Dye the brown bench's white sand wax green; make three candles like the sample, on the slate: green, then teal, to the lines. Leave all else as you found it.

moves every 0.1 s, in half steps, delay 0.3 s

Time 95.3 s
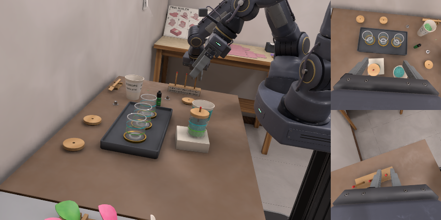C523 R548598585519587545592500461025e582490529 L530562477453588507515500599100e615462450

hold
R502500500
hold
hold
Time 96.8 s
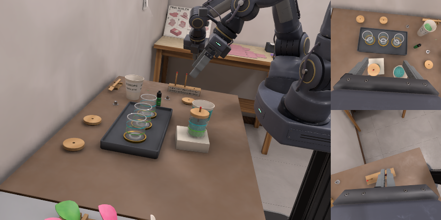C523 R544578586516588545594500467005e592480532 L530562477453588507515500599100e615462450

R371476536502432500500
R369498536502432502500
R369514534500432502500
R374536531500434502500
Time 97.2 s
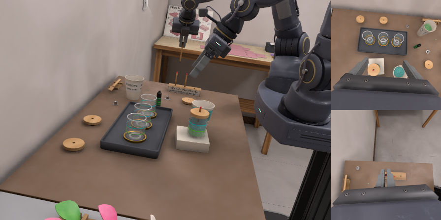C523 R520563593496588548600499509005e588478545 L529562477453588507515500599100e615462450

R383554529500438502500
R399576522500444502500
R416590518498454502500
R442590511498468502500
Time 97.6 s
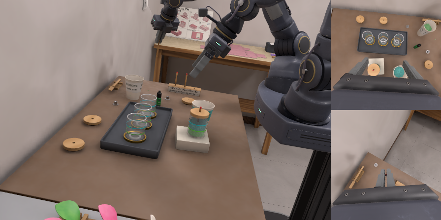C523 R496566599477588542587499550005e579483555 L529562477453588507515500599100e615462450

R466578507500480502500
R485558501500488502500
R494538499
R500524500
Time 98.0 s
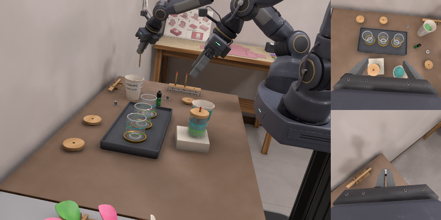C523 R477585604464588532565500576005e566499568 L529562477453588507515500599100e615462450

R500514500
R502506500
hold
hold
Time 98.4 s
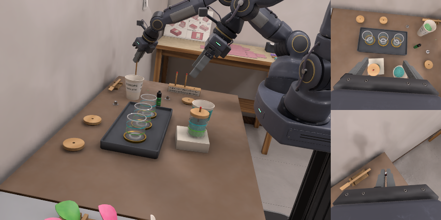C523 R475592604462588530562500578005e564502569 L530562477453588507515500599100e615462450

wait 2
R502500498
R502502498
R504506499
R504508501
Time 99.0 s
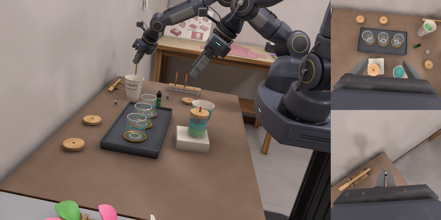C523 R475593604462588530562500578005e564503569 L529562477453588507515500599100e615462450

R504510501
R504512499
R504514499
R502514500
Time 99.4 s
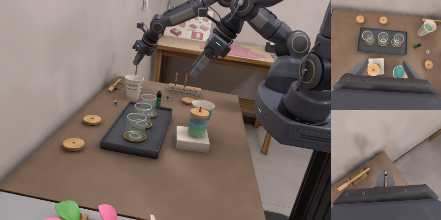C523 R476595604462588530562500578005e563503569 L529562477453588507515500599100e615462450

R502510500
R502506500
hold
hold
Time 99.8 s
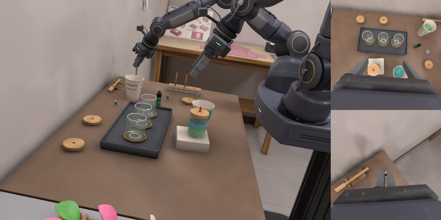C523 R476598604462588530562500578005e562505569 L529562477453588507515500599100e615462450

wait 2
R502500498
R502504498
R502510500
R502512500
R502518500
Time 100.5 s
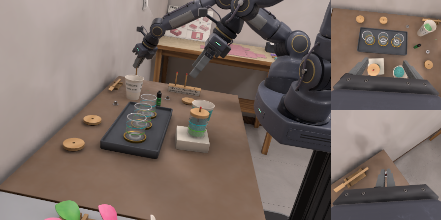C523 R476599604462588530562500578005e562505569 L529562477453588507515500599100e615462450

R502524500
R502526500
R502528500
hold
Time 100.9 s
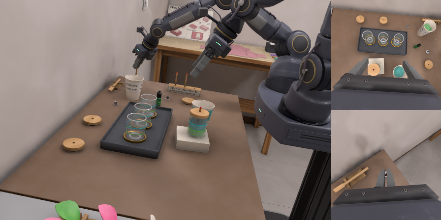C523 R476599604462587530562500578005e562506569 L530561477453588507515500599100e615462450

hold
R504524501
R504520501
R504510501
R504500501
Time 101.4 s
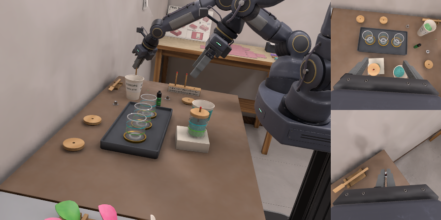C523 R476599604461587531562500578005e562506568 L530562476453588507515500599100e615462450

R504486501
R504472499
R502462498
R502464498
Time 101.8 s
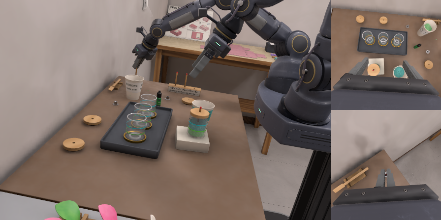C523 R476599604462588530562500578005e562506569 L529562477453588507515500599100e615462450

R502472500
R502480500
hold
hold
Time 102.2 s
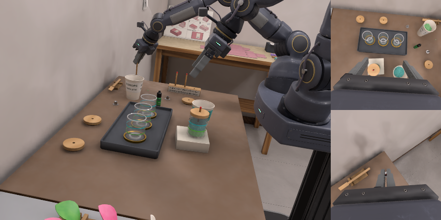C523 R476593604462588530562500578005e564502569 L529561477453588507515500599100e615462450

hold
R503480495500496500500
R503458486500492500500
R508430467500484500500
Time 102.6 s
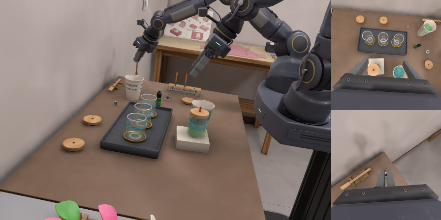C523 R476591604462588530562500578005e565501569 L529562477453588507515500599100e615462450

R511416443500472500500
R513410415500458500500
R520422396500450500500
R521436380500442500500
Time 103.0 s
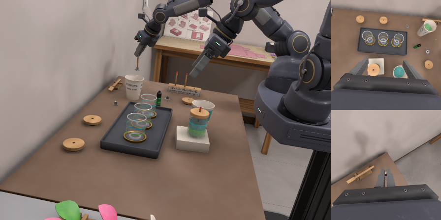C523 R477578597459587525552500585005e571492569 L529562477453588507515500599100e615462450

R523450372500438498500
R525464370500436498500
R527472365498434500500
R529480363498432500500
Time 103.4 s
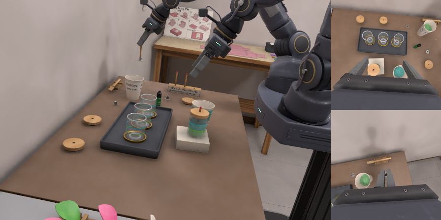C523 R480566577453587510520500598005e579483570 L530562477453588507515500599100e615462450

R532488362498432500500
R531496363500432500500
R532504362500430500500
R531514365498432500500
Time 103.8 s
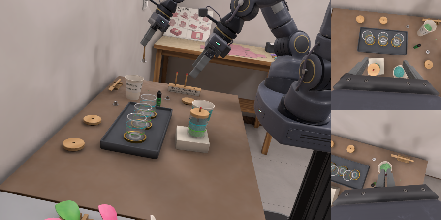C523 R486560544455588484466500594005e583480572 L530562477453588507515500599100e615462450

R533522366498434500500
R532534378498440500500
R529544392500446500500
R522548423500460500500
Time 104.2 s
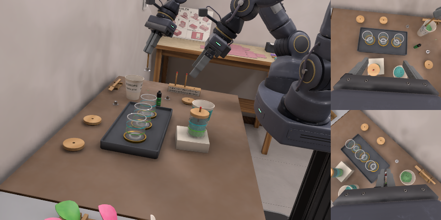C523 R492563516468588464425500566005e577486571 L529562477453588507515500599100e615462450

R515542452500474500500
R509528477498488502500
R504516491
R502506500500500500500
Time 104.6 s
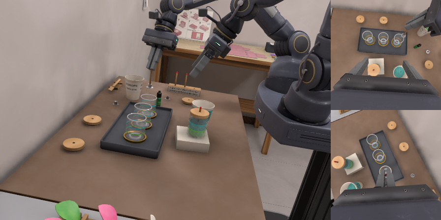C523 R497572498481588457409500541005e569494566 L529562477453588507515500599100e615462450

hold
hold
hold
hold
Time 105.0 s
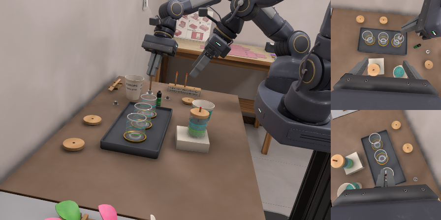C523 R497575497481588456408500539005e568496565 L529562477453588507515500599100e615462450

hold
hold
hold
R504496501
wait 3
R500508500
R500518500
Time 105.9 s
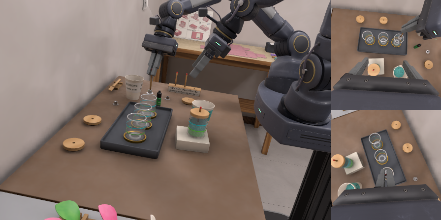C523 R497574497481588456408500539005e568496565 L529562477453588507515500599100e615462450

R500536500
R500548500
R500560500
R502560500
R502550500
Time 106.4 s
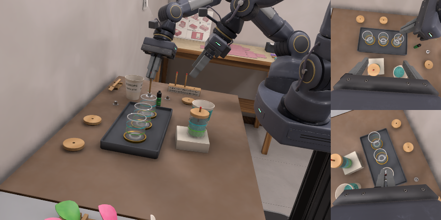C523 R497580497481588456408500539005e566499565 L529562477453588507515500599100e615462450

R502534500
R502522500
R504512501500500500511
hold
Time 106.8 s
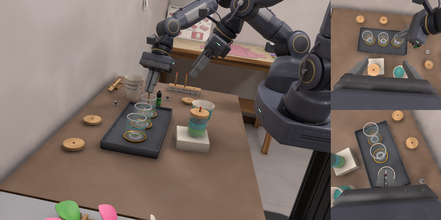C523 R496591497482588456408500539005e563503564 L529562477453588507515500599100e615462450

R502500502
hold
hold
hold
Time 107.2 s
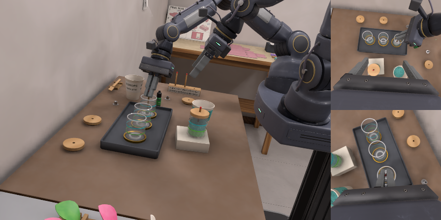C523 R497594497481588456408500539012e562505564 L530562477453588507515500599100e615462450

R505490505
R506478510
R510458519
R514442528500502500509
R522438546500508500500
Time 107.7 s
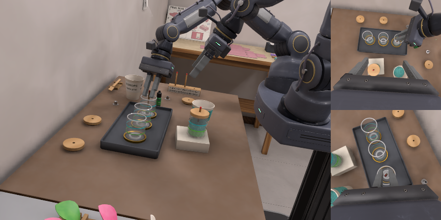C523 R497593497481588456408500539016e563503565 L529562477453588507515500599100e615462450

R532450565502518498500
R545474590505530497500
R555498611505538497500
R560512622505542497500
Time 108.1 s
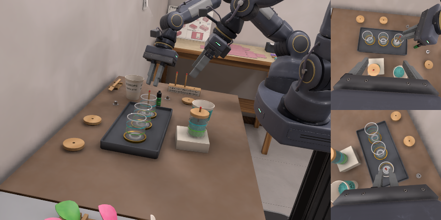C523 R500582505479588457410500543024e571493572 L529562477453588507515500599100e615462450

R561514627503544497500
R562514625502546498500
R561516627502546498500
R561516627502546500500
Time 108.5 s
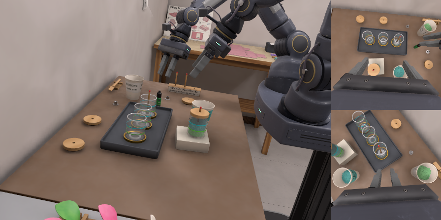C523 R510581525472589466423500564025e581483578 L530562477453588507515500599100e615462450

R561514627502546502500
R560514624499544504500
R560514622499544504500
R553512609499538504500
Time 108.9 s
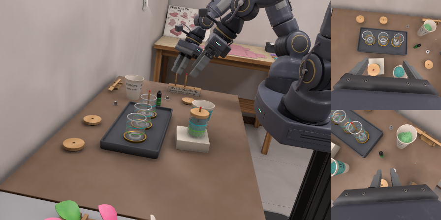C523 R523585552462590478449500586025e595475584 L530562477453588507515500599100e615462450

R544508588499530504500
R529506560499522504500
R516504530500512502500
R506500512
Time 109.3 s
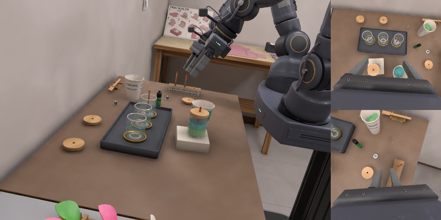C523 R536588579454588491480500598025e607471591 L530561477453588507515500599100e615462450

hold
hold
hold
R502500498
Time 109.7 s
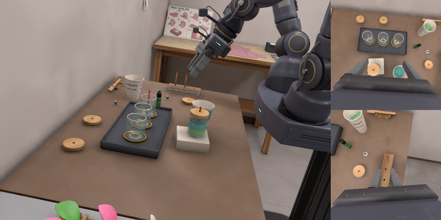C523 R539589585452588494488500599025e609471593 L530561477453588507515500599100e615462450

hold
R500504498
R497510497
R490520498500502500500
R484528496
R485532494
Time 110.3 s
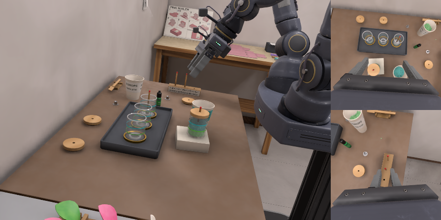C523 R539589585452588494487500599025e607471592 L530561477453588507515500599100e615462450

R485532494
R489524495
R492514498
R498506498
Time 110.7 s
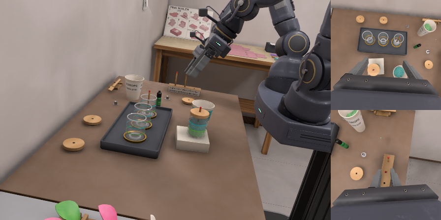C523 R535596584452588494488500599025e599475592 L530562477453588507515500599100e615462450

hold
hold
R502498500500500500475
hold
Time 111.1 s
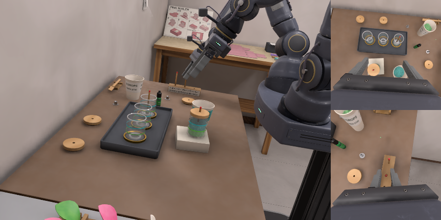C523 R534599584452588494488500599025e596477592 L530561477453588507515500599100e615462450

hold
hold
hold
hold
hold
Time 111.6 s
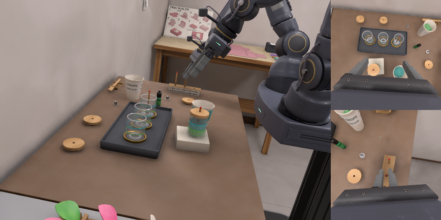C523 R534599584452588494488500599005e596477592 L530561477453588507515500599100e615462450

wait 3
R502500498
hold
hold
R502490498
R502478498
R500460498
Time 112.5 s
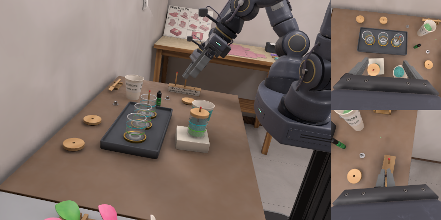C523 R534599584452588495488500599005e596477592 L530561477453588507515500599100e615462450

R497452493
R485458474500494500500
R470472452500488500500
R450494423500480500500
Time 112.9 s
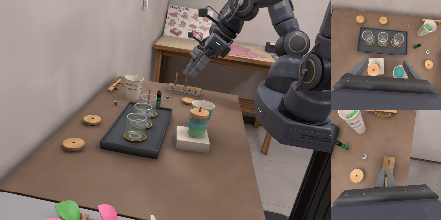C523 R534592583452588494488500599005e602473590 L530561477453588507515500599100e615462450

R436512401500474500500
R434520401500474500500
R446518414500478502500
R464512441500484502500
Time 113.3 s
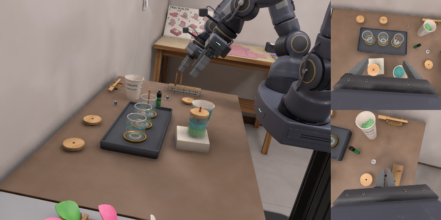C523 R523590569454588488475500597005e595474584 L530561477453588507515500599100e615462450

R481506467
R494502488498496500500
hold
R502498500500500500500
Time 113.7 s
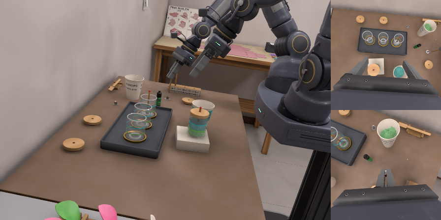C523 R515593556455588483464500593005e587479580 L529562477453588507515500599100e615462450

R502498500
hold
hold
hold
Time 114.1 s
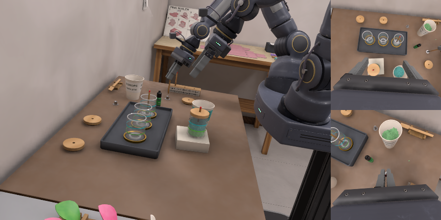C523 R514593555456588482463500593005e586479580 L530562477453588507515500599100e615462450

R502502500
R502504502
R502510502
R502514502
R502518500
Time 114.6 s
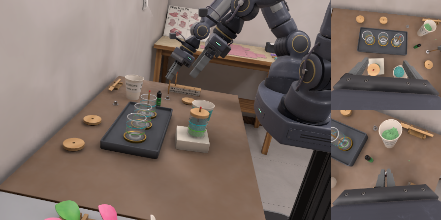C523 R514594555456588482463500593005e586480580 L530562477453588507515500599100e615462450

R502516500
R502510500
R502506500
R502502500
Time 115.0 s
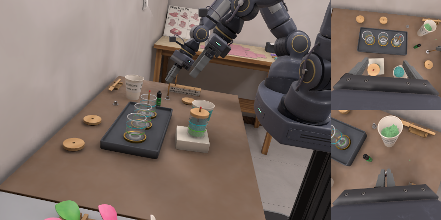C523 R514597555456588482463500593005e583482580 L529562477453588507515500599100e615462450

R502500500
hold
hold
R502502500
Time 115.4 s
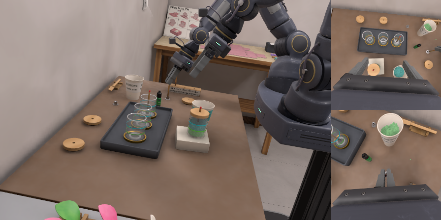C523 R514598555456588482463500593005e583482580 L530562477453588507515500599100e615462450

R502504500
R502508500
R502512500
R502518500
R502524500
R502526500
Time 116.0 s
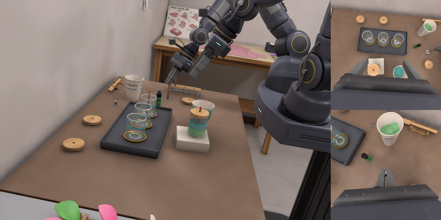C523 R514599555456588482463500593005e582483580 L530561477453588507515500599100e615462450

R504526501
R504528501
hold
R504524501
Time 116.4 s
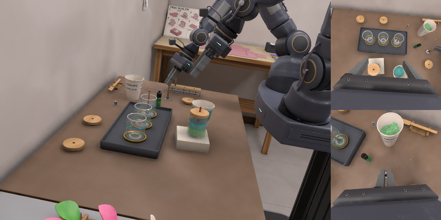C523 R514599555455587482463500593005e581483580 L530561477453588507515500599100e615461450

R506518501
R506510501
R506498501
R506486501
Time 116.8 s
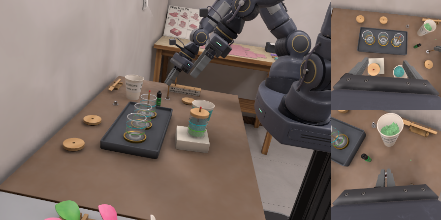C523 R514600555454587482463500593005e581483580 L530562477453588507515500599100e615462450

R504472501
R502462498
R502464500
R502474500
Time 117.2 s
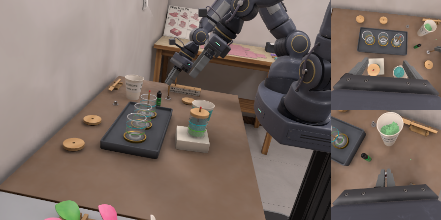C523 R514598555456588482463500593005e584481580 L529562477453588507515500599100e615462450

R502482500
hold
R502496500
hold
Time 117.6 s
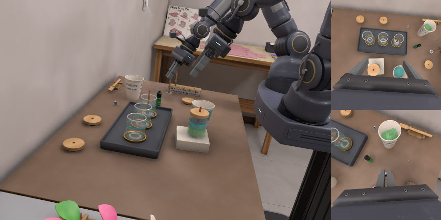C523 R514592555456588482463500593005e587478580 L530561477453588507515500599100e615462450

hold
R502488498
R502474498
R502452500
R502436500
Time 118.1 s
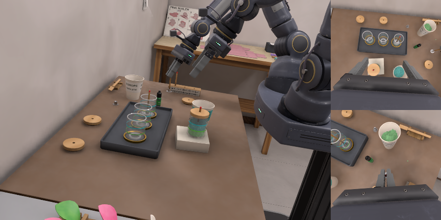C523 R514590555456588482463500593005e588478580 L529562477453588507515500599100e615462450

R500422500
R502420500
R502422500
R502428498
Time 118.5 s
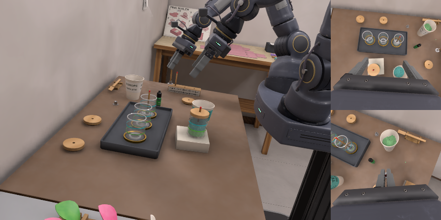C523 R514578555456588482463500593005e596473581 L530561477453588507515500599100e615462450

R502444500
R502464500
R502484500
R500494498
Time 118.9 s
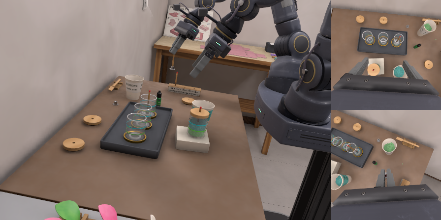C523 R514563556456588482463500593005e604469582 L530561477453588507515500599100e615462450

hold
R502498500
hold
B500501500
